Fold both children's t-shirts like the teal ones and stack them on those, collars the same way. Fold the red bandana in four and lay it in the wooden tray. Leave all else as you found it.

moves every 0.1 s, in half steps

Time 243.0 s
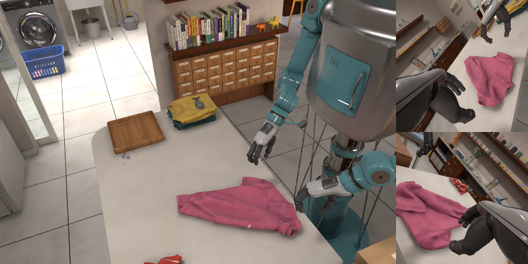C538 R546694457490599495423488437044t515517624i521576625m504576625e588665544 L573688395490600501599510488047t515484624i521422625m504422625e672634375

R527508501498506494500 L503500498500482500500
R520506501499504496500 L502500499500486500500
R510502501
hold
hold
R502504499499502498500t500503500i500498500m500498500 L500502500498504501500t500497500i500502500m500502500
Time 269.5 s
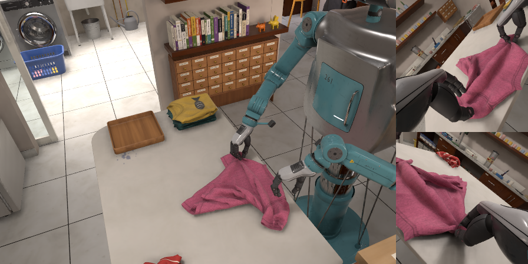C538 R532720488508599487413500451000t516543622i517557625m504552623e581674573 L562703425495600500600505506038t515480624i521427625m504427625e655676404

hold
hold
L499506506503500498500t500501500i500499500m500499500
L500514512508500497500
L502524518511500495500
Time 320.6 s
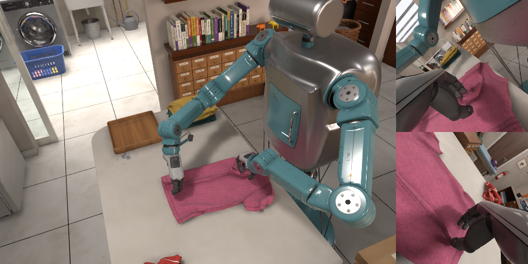C538 R465719450478597508526514404031t515524624i521570626m504570625e504666529 L534716459495599514542515410031t515476624i521430625m504430625e588662374

R510500475491498497500 L505498471492500498500
R509500473493500497500 L507498471493500497500
R508500476496500498500 L505496475493500497500
R507498481496500498500 L503496479
R507492486494498499500 L500490481496500498500
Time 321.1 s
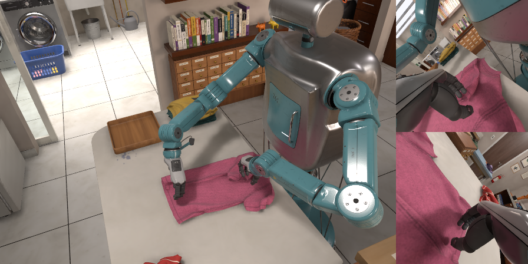C538 R467718444481598503527508404031t515524624i521570626m504570625e505666525 L535715452497600509542509410031t515476624i521430625m504430625e590658372

R510484489 L501484483496498498500
R509476492496500498500 L500476486496498498500
R508468495498500497500 L501470487496498498500
R511460495498500497500 L500464488497496499500
R511458498498500497500 L499462491497496499500
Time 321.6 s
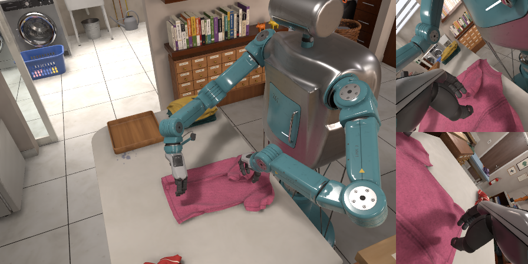C538 R470710442483598500527505404031t515524624i521570626m504570625e505665525 L535707449497600506544506411031t515476624i521430625m504430625e591654370

R510460501 L498464494497496499500
R508466502501500497500 L498470497
R506474501 L498476497499498498500
R504480499 L499482498
R503490501 L500490500500498500500
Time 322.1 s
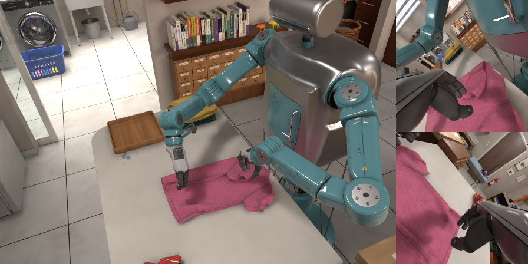C538 R472703442484599500527504404031t515524624i521570626m504570625e503664527 L535700448498600504546505411031t515476624i521430625m504430625e591651369

hold
hold
R503500486497500499500t501498500i500502500m500502500 L504500488t500503500i500497500m500497500
R506500472494502499500t501495500i500506500m500505500 L510500475499502498500t500504500i500496500m500496500
R510502457494504499500m500505500 L516502459496502498500t500504500
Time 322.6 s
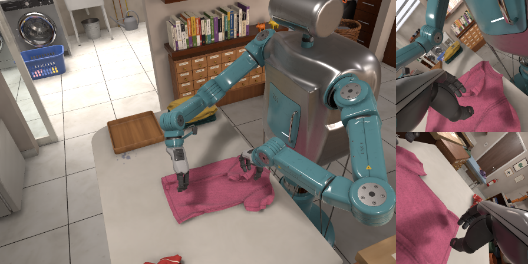C538 R472703439485599498527502404037t515521624i521573626m504573625e504664525 L537700444499600504546504411036t515479624i521427625m504427625e593649368

R511504447493506500500e507490467 L519502449494502499500
R512506445493506500500t500498500e506484470 L521504448496504498500
R513510446494506502500e506484470 L520506451496504498500
R512514452495506503500e507484471 L517510456
R510520460497504502500e509486473 L514516462499502498500
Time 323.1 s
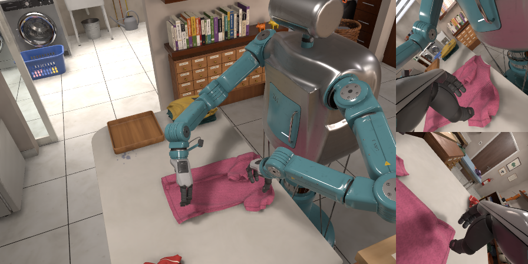C538 R476706425483598494521497402042t515519624i521575626m504575625e506660516 L542702432500600500544501410039t515480624i521426625m504426625e604643365

R507530467497504502500e510488475 L511528469499504498500
R507538471e512492475 L510538475
R504536481498502501500e513496480 L507536481500502500500
R504526488499502503500e510498486 L505528490
R501514494 L502516496
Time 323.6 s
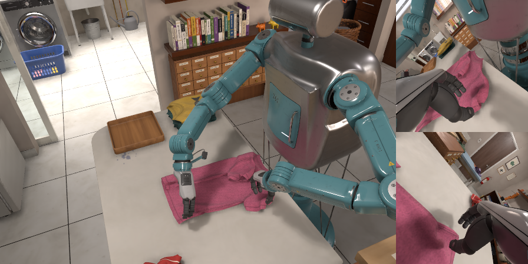C538 R477714419482598493519496402042t515518624i521575626m504575625e509658510 L544710426500600500542500409039t515480624i521426625m504426625e608643365

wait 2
R500500500
hold
R500504500 L498506501
R500512500500498500500 L498518501
R501520497 L501528502
